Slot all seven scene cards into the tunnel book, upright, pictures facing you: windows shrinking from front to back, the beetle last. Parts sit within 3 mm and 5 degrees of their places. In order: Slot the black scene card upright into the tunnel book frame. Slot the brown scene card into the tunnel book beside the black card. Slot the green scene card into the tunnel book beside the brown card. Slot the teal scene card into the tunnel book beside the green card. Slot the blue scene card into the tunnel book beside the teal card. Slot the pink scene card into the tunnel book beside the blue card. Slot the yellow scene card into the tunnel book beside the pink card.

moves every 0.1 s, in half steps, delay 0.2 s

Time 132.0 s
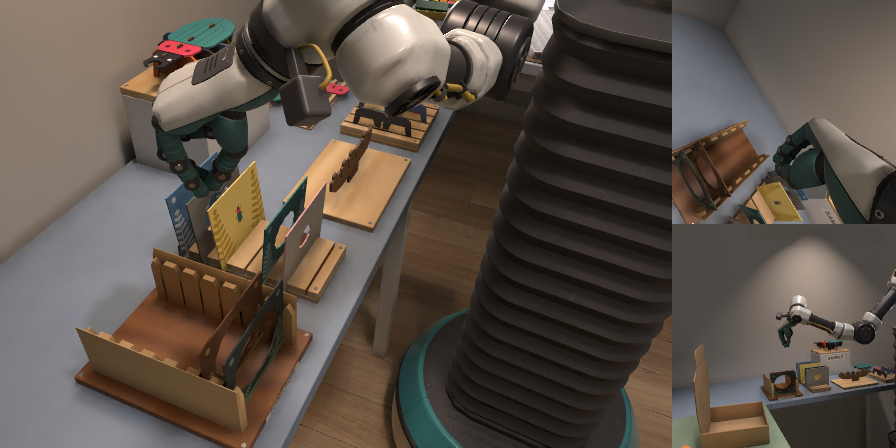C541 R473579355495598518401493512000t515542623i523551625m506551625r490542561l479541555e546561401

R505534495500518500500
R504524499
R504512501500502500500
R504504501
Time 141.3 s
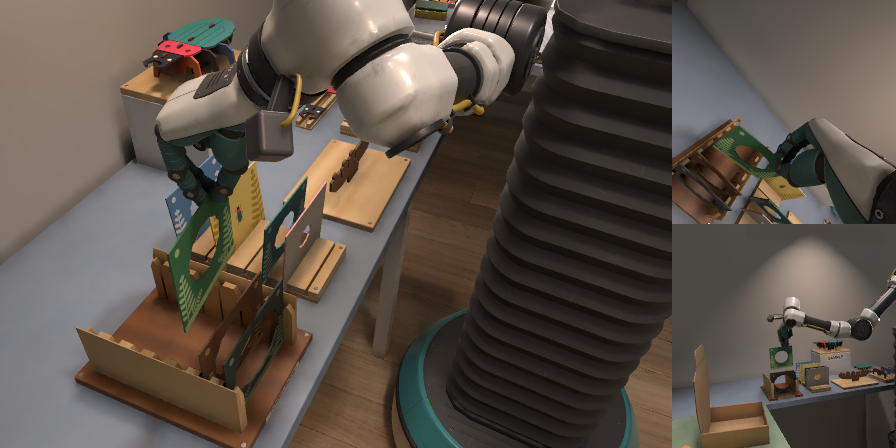C541 R474581353498598519405492529000t515542624i523554625m506554625r490543556l478542551e546559398

R504520501
R504508501
hold
R502498500t501516494i499492497
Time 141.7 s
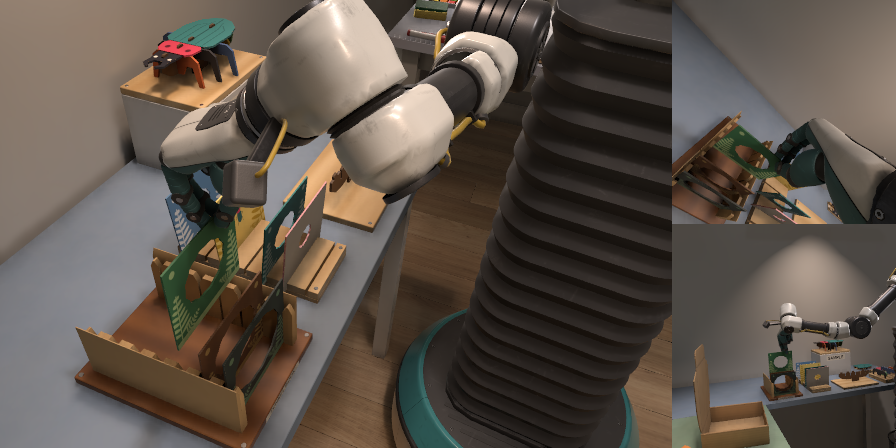C541 R474587353498598520406492534000t515542624i523554625m506554625r490543556l478542551e546559398

hold
hold
hold
hold
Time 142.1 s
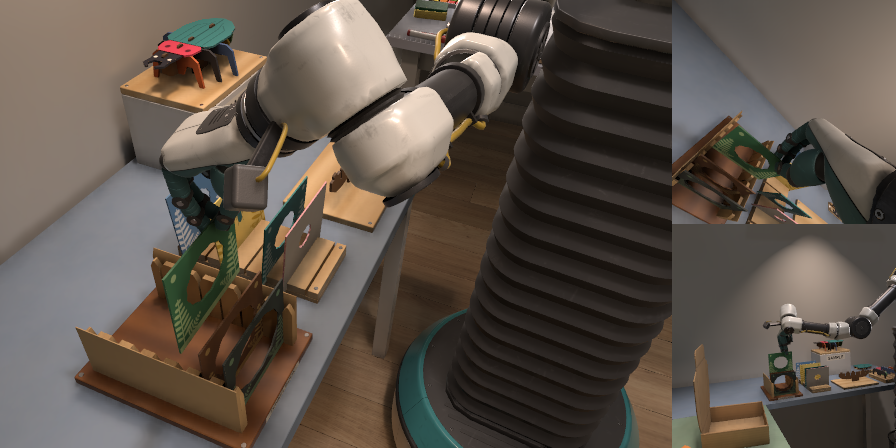C541 R474587353498598519406492534000t515542624i524554625m506554625r490543556l478542551e546559398

R504496501500502500500
R502496500
hold
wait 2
R502496500
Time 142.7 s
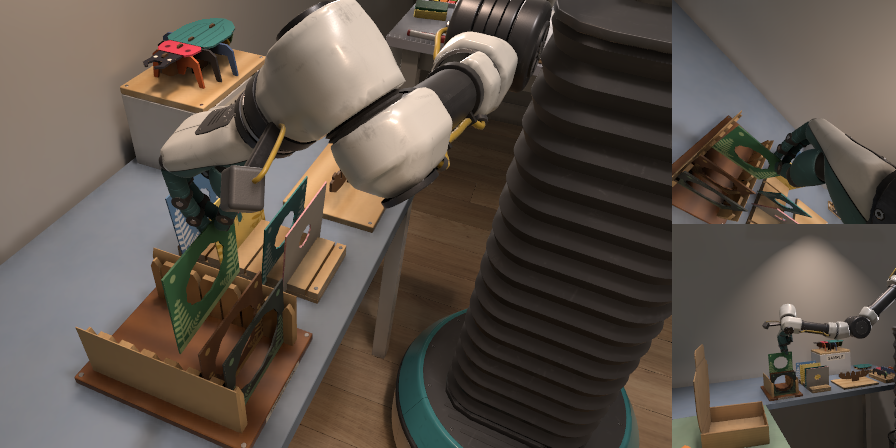C541 R474587353499598520406492534000t515542624i524554625m506554625r490543556l478542551e546558397

R502498500500502500500
R500502498500504500500
R502508498498504500500
R502518498498504500500
R502526498
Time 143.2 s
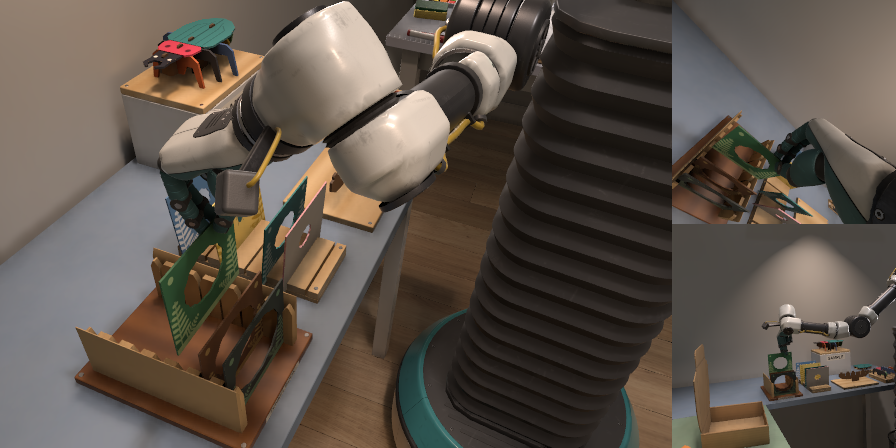C541 R474588352499598519407492536000t515542624i524554625m506554625r490543556l478542551e546558397

R502530498
R504534501
R504540501
R504548501
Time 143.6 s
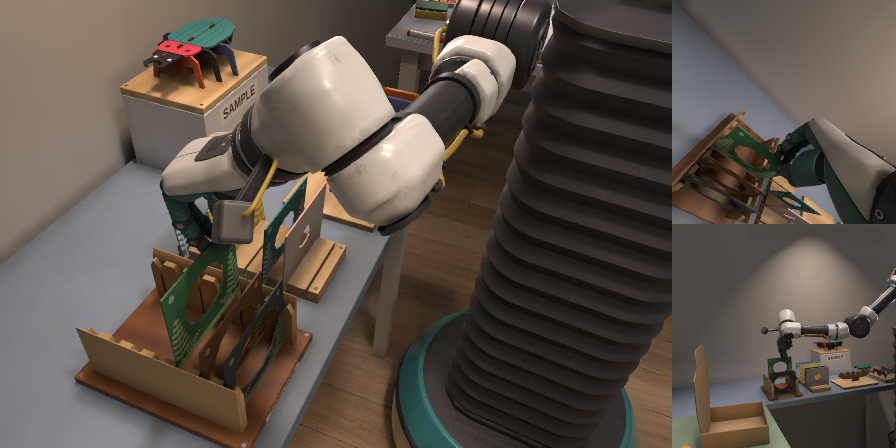C541 R474595352500598519408492537000t515542624i524554625m506554625r490543556l478542551e546558397

R502552502
R502550502
R502536502
R504522501t503517493
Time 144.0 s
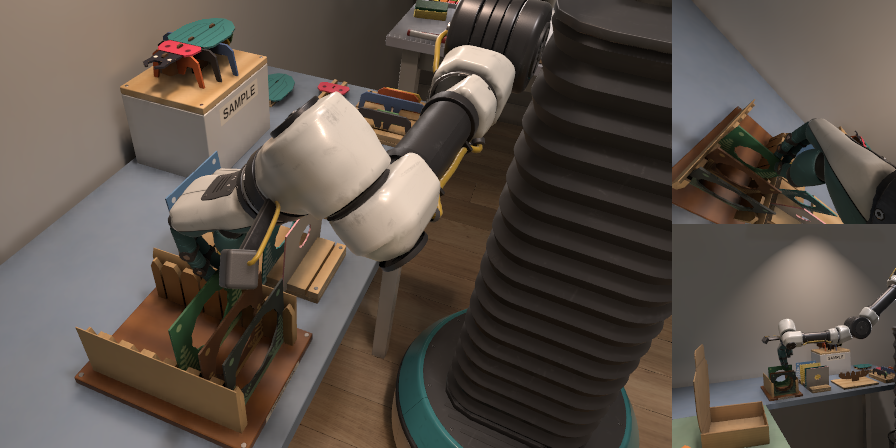C541 R474606352500598519408492537000t515542624i524553625m506554625r490543556l478542551e546559398

R502510500
hold
hold
R500500502t502512496i498494498m499494497
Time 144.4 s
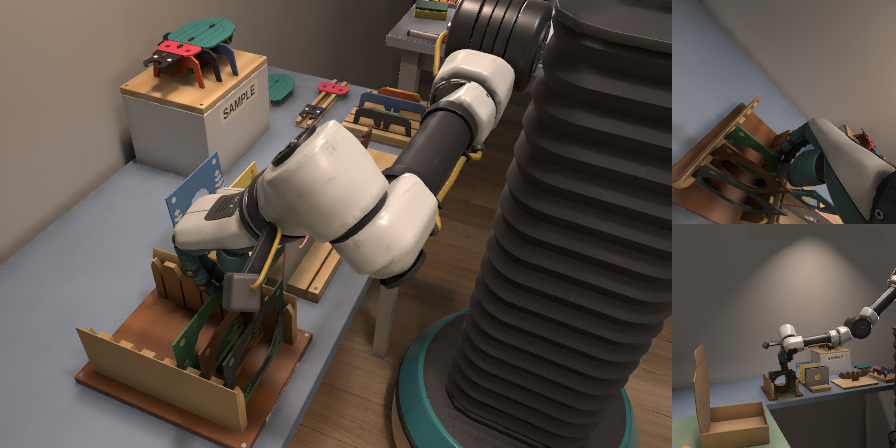C541 R474609352500598519408492537000t515542624i524553625m506554625r490543556l478542551e546559398

R498500502t501504499i499498499m500498499
Rt500499500i500501500m500501500
Rt500497500i501504500m500504500
Rt500496499i501506500m500506500
Rt501495499i500505500r500498504l500498504
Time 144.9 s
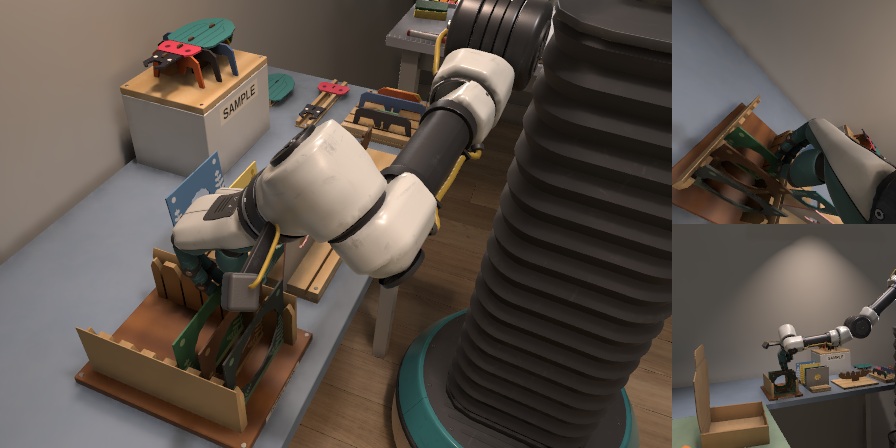C541 R474609352500598519408492537000t514539625i524554625m506554625r490543556l478542551e546559397

Rt501495499l500499503
Rt501497500r500498507l501498506
R504488501r500499504
R504476501t500500501r500500504l500500503
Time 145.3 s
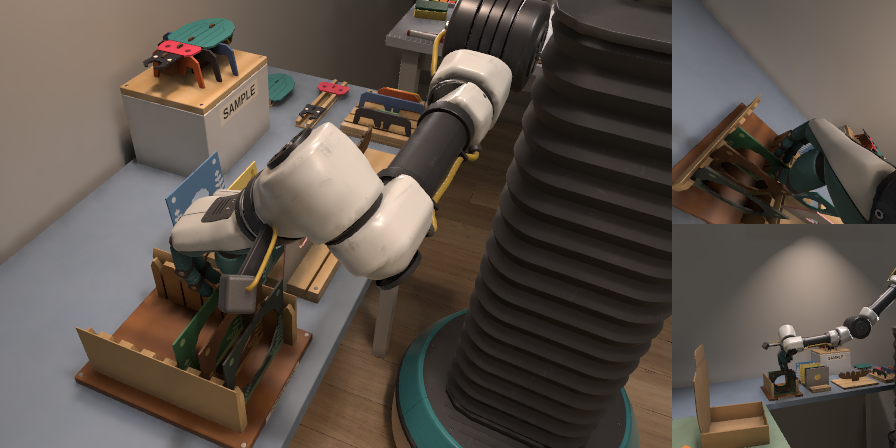C541 R473610352500598519408492537011t515534624i524560625m506560625r490541559l478540554e546559398

R504462502r500500502l500500502
R504454502r500500502l500500502
R505456509496500501500r500500502
R510468519491500505500
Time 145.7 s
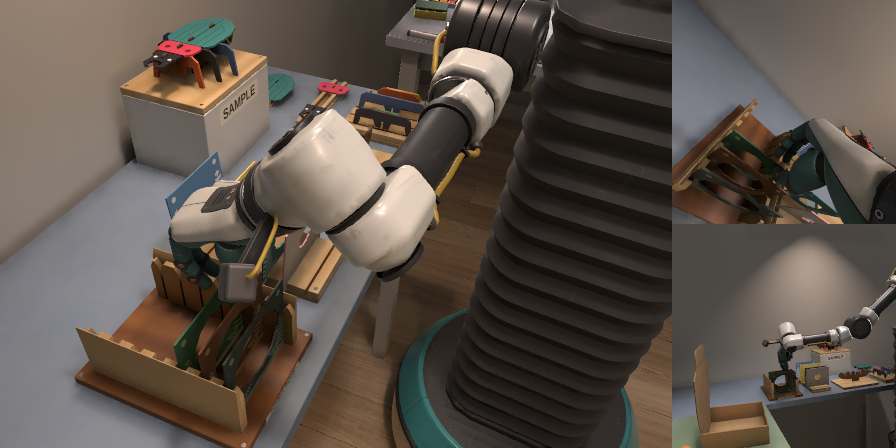C541 R474605352500598519408492537012t515533624i524560625m506560625r490541564l478539558e546559398

R517482537485500508500r500499501
R524490551477500509500
R528494564470498512500
R533494575466498516500
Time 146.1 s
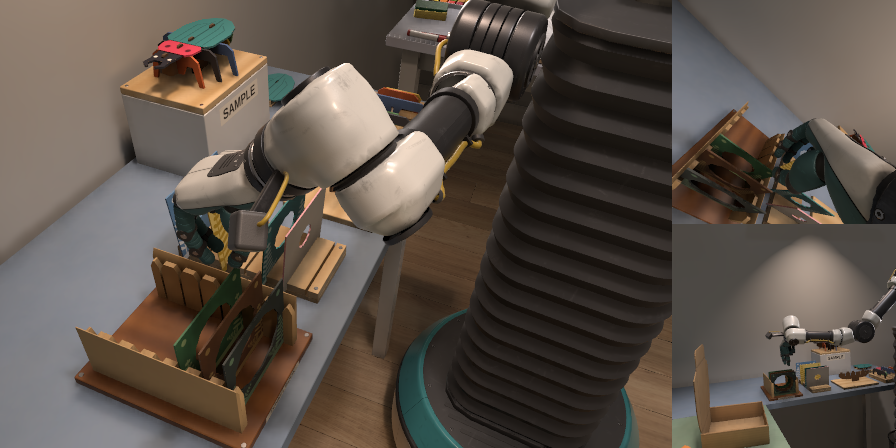C541 R475600357496599511408492538011t515533625i524560625m506560625r490540566l478539559e550569408

R536494579461498517500
R539498588457498519500
R542502596453498520500
R544504600451498520500
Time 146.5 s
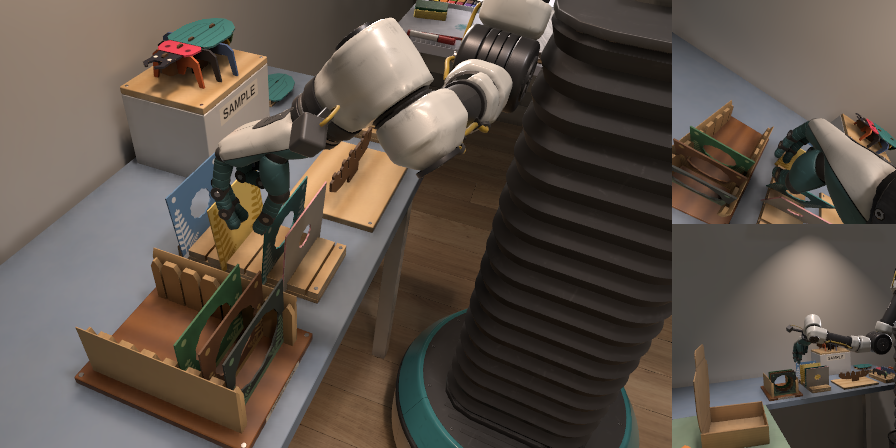C541 R481599371485598485408492539011t515533625i524560625m506560625r490540566l478539559e559583433

R544506598453498520500
R539508586457498519500
R533510573464498516500
R524506549474498511500
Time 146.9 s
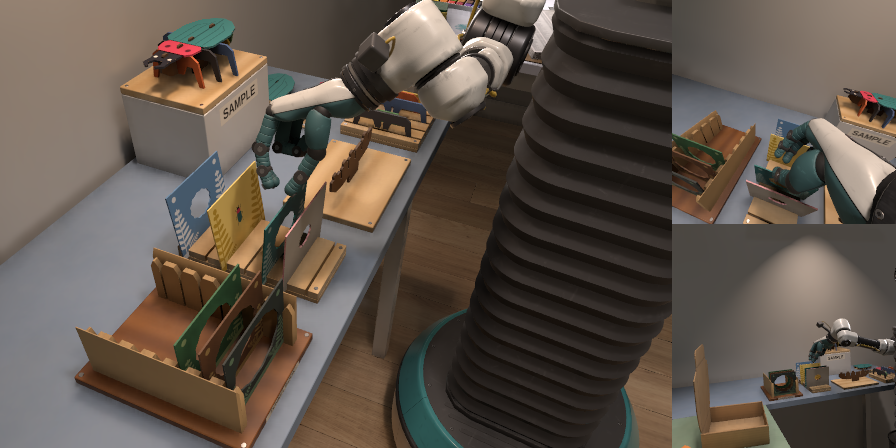C541 R489600390472584454409492540011t515533625i524560625m506560625r490540566l478539559e569584471

R515504526485498506500
hold
hold
hold
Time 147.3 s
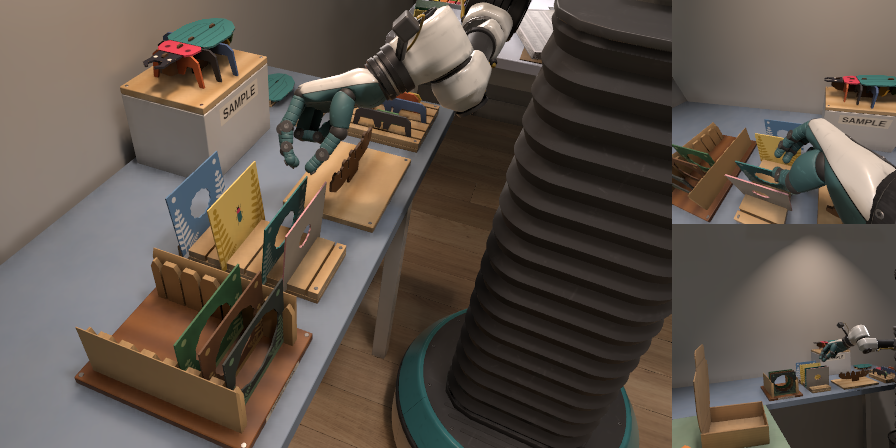C541 R493601399467573440409492540011t515533625i524560625m506560625r490540566l478539559e571579487

hold
hold
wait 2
R501500496
R499500496
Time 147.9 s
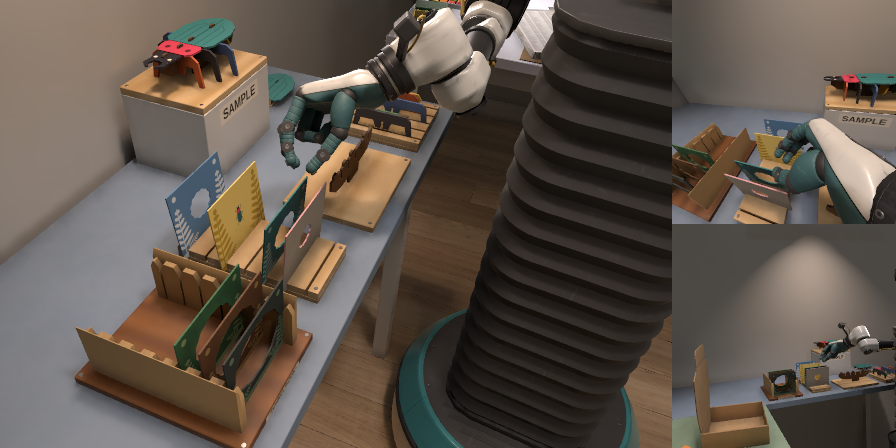C541 R493601399467573440409492540011t515533625i524560625m506560625r490540566l478539559e571579487

hold
hold
hold
R502498500
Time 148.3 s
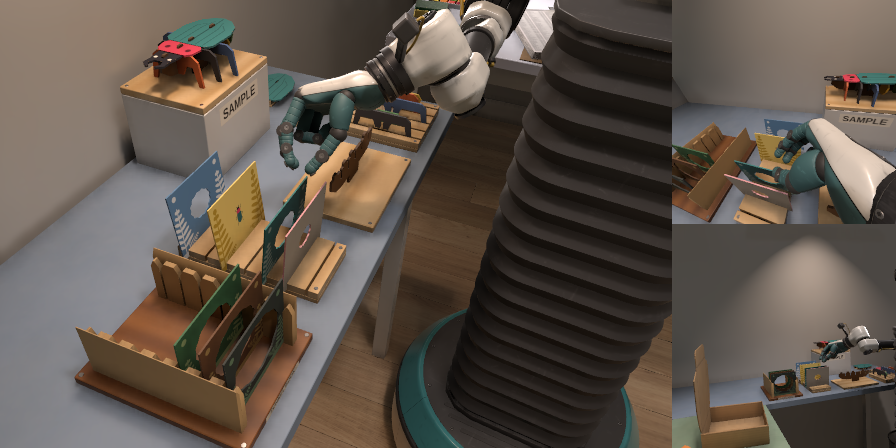C541 R493602399467573440409492540011t515533625i524560625m506560625r490540566l478539559e571579487

R500500502
R499512506
R497526506
R497530506
R496528503
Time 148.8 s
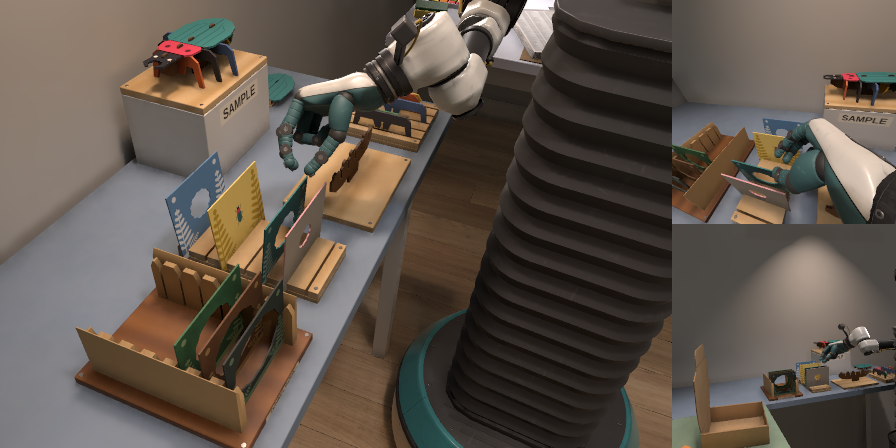C541 R492604400467573440409492540011t515533625i524560625m506560625r490540566l478539559e570578488

R496522501
R494518499
R496512499
R498508498
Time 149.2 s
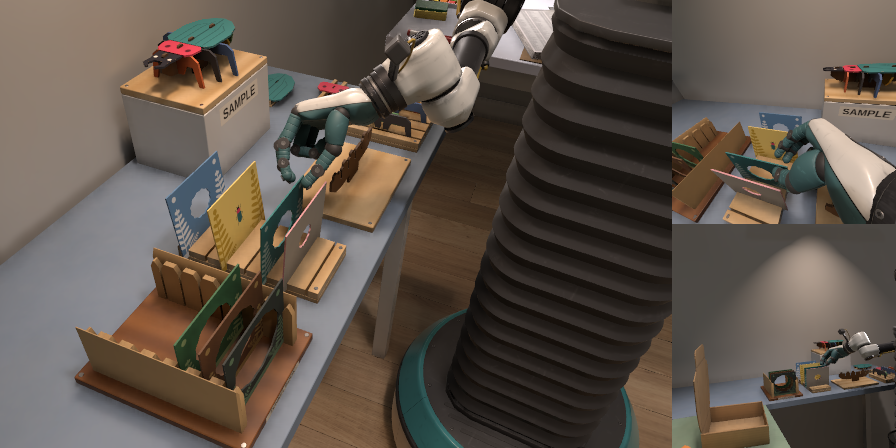C541 R491610401467573440409492540011t515533625i524560625m506560625r490540566l478539559e570578489

hold
hold
R502498498
hold
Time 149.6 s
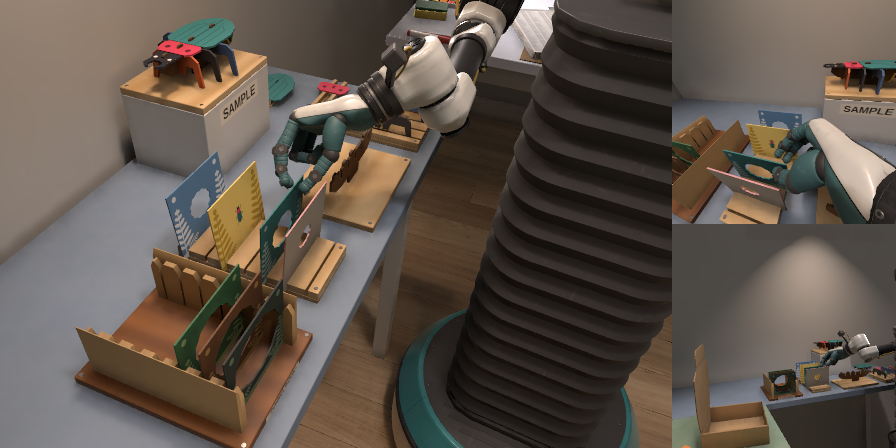C541 R491611401467573440409492540011t515533625i524560625m506560625r490540566l478539559e570578489

hold
Rt500506500i500496500m500495500
hold
Rt500506500i500495500m500495500
Rt500505500i500495500m500495500
R501490496t500505500i500495500m500495500
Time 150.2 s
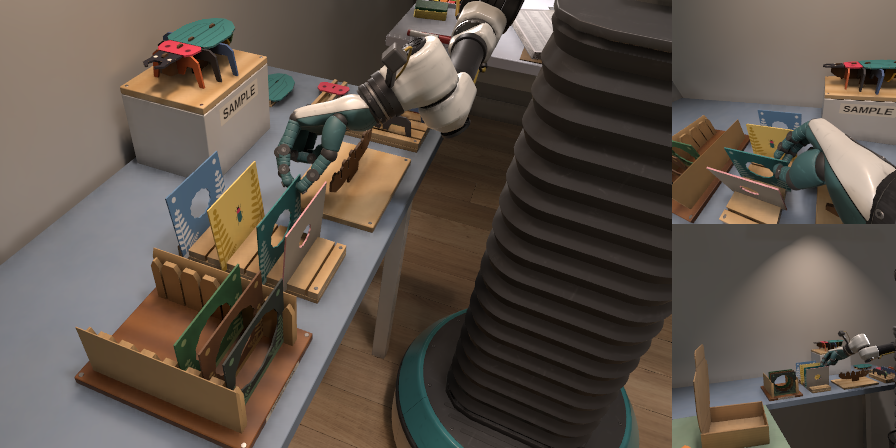C541 R491611401467573440409492540002t515539625i524556625m506555625r490540566l478539559e570578489

R501478494t500504498i499499499m500499499
R498458488t501511495i498497498m500497497r500501498l501500499
R493432479t502518493i498494497m499494496r500500497l501500497
R486414466t502518493i498492497m499493496r500500497
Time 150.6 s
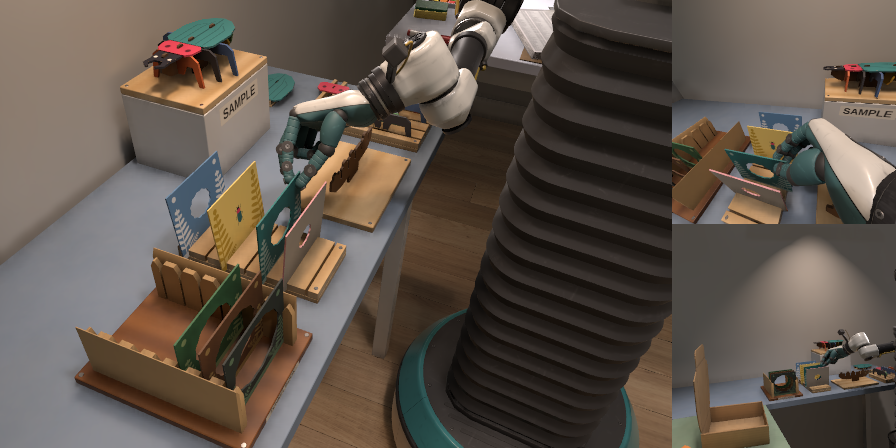C541 R491607400467573440409492540000t515540624i524554625m506553625r490540566l479539559e569578489

R484406456t502516494r500500497l501500497
R481410447m500492496r500500497
R475416440r500500497l500500498
R470434432500502500500r500500497l500500498
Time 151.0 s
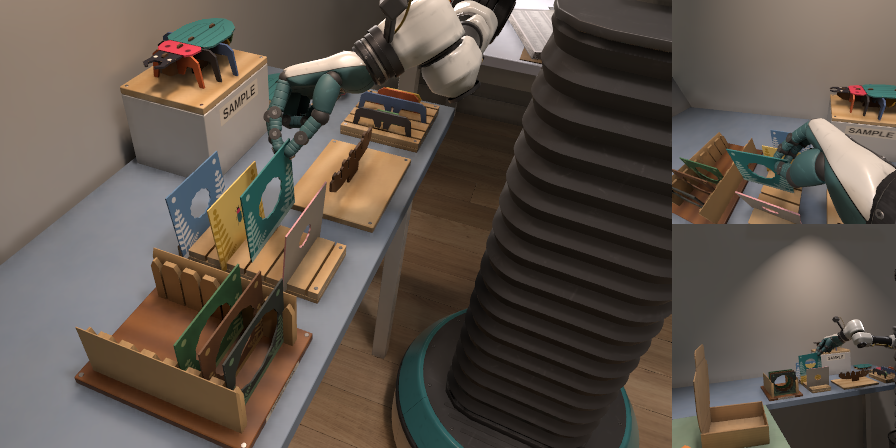C541 R487589393467573440409492540000t515542624i523554625m506553625r490540562l479539555e562581479

R464456423
R458478418500502500500t501516494r500501497l500501498
R455492414
R456502418498502500500
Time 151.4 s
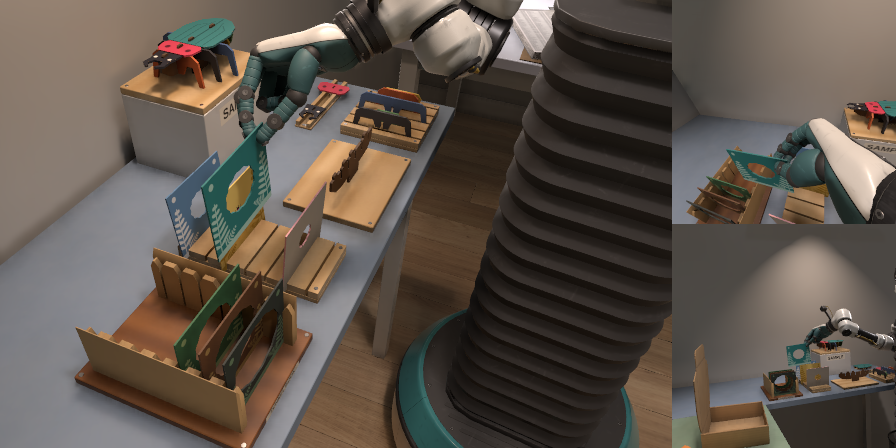C541 R480580378467573440409492541000t515542624i523554625m507553625r491540559l479540553e556584457

R457508424498504500500r499501499l500501499
R467518439
R481530461
R492534483500500502500r500501499l500501499
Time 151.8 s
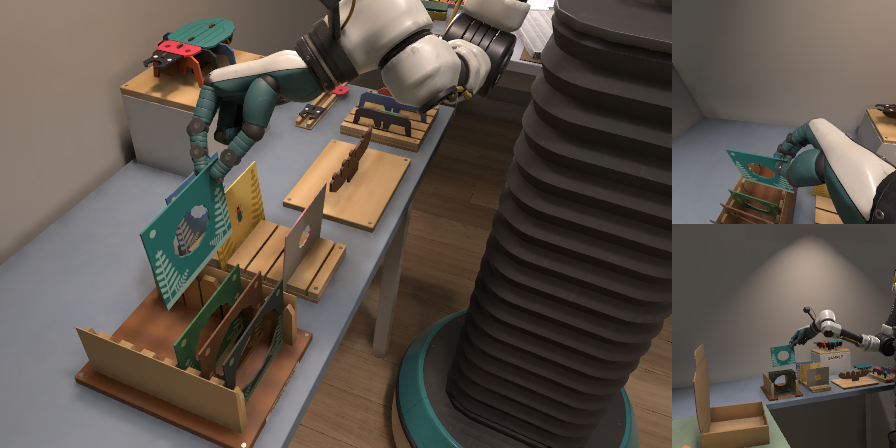C541 R471582362466573441410493543000t515542624i523554625m507553625r490541557l478541552e553582439

R499528496
R502516500
hold
hold
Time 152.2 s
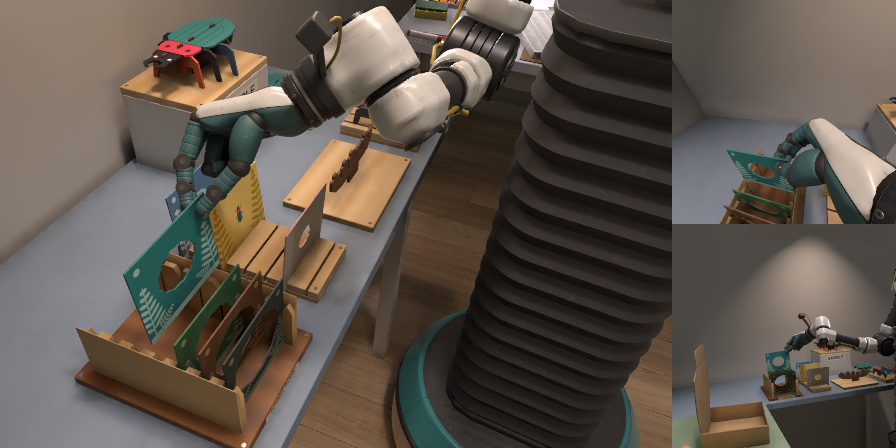C541 R469588359466573440410492543000t515542624i523554625m507553625r490542556l478542551e554582438

hold
hold
hold
R504496502
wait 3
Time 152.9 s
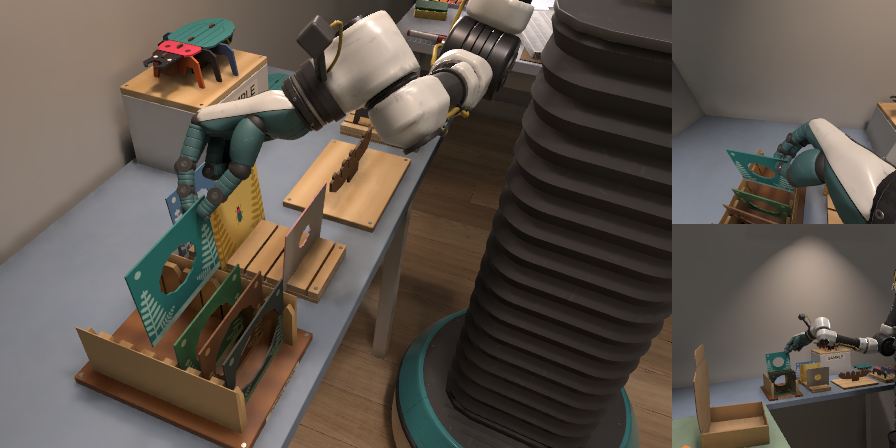C541 R469589360466573440410492543000t515542624i523554625m507553625r490542556l478542551e554583439

hold
R504498501498498502500
R506500501495498505500
R506504503495496505500
R506514503497496506500
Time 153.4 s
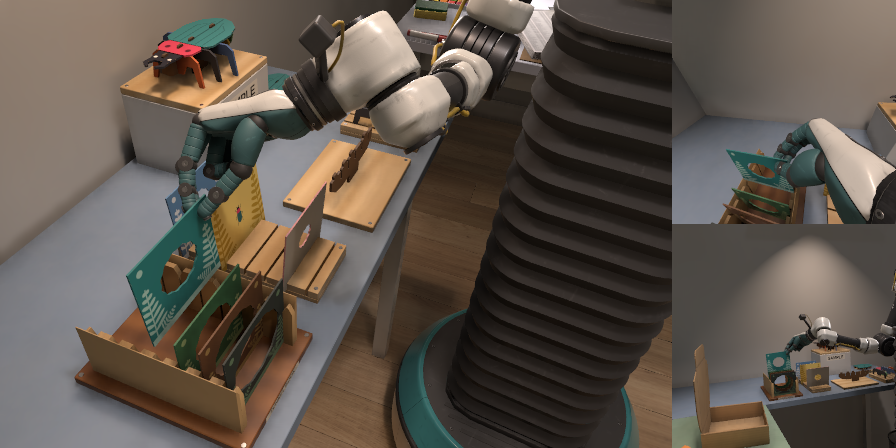C541 R470589360465571439410492542000t515542624i523554625m507553625r490542556l478542551e555583440

R506524503498498504500
R506532501
R504534499498500502500
R502542498
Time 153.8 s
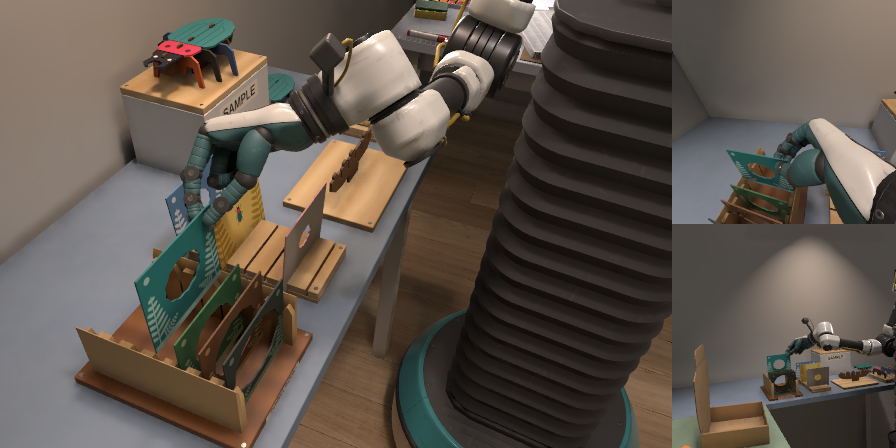C541 R470594360464569437409490541000t515542624i523554625m507553625r490542556l478542551e556584443

R502548500
R502554500
R502552500
R502542500
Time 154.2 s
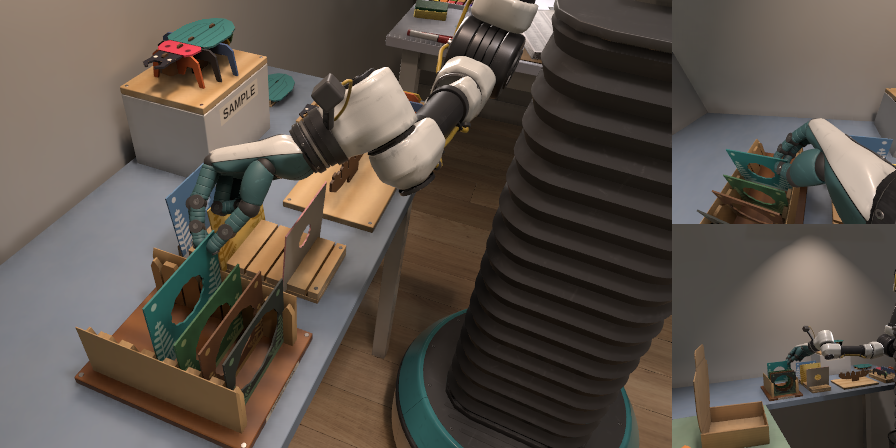C541 R470604360464569437409490541000t515542624i523554625m507553625r490542556l478542551e558584444

R502526500
R502510500
hold
hold
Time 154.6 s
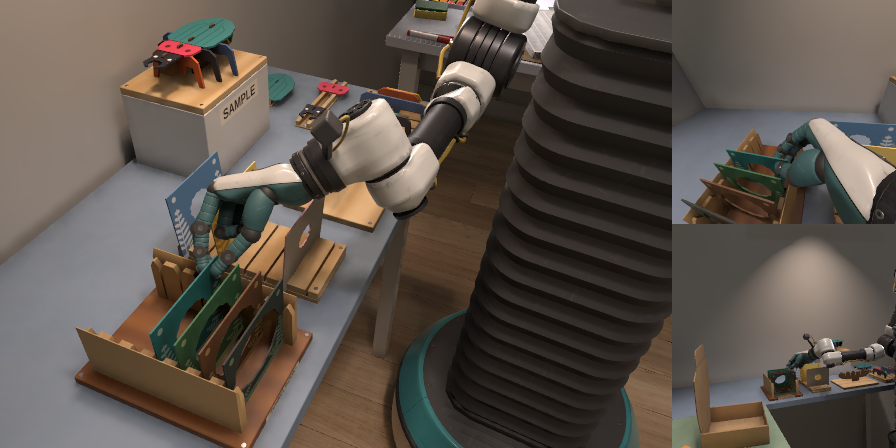C541 R470610360464569437409490541000t515542624i523554625m507553625r490542556l478542551e558584444

hold
R500498500t501512496i499494498m499494498r500501500
Rt500504499i500498499m500498499
R500498500t500499500i500501500m500501500r500499500
Rt500497500i500503500m500503500r500499500
R500498500t500496500i500505500m500505500
Rt500494499i500505500m500506500r500499504l500498504
